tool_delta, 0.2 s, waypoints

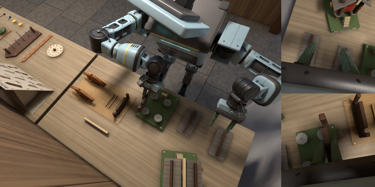R -14 824 385, -25 88 -40, -85 0 53, 14. L 317 763 207, -27 84 -48, -87 0 49, 60. Base. Camera 969, -5 89 45, 100 5 0

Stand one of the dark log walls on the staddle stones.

R490481503501500500494 L500500500500500500500 B500500500
